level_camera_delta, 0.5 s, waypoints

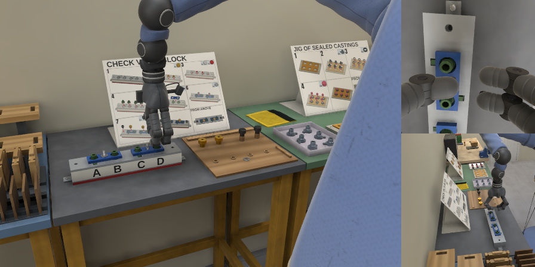R -126 427 946, -1 100 2, 38 2 -92, 20, tips 0 -22 159, 15 20 160, -15 21 160. Camera 520, 0 39 92, 100 0 0

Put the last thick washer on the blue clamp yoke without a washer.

R686502532499500499499t500500500i500500500m500500500
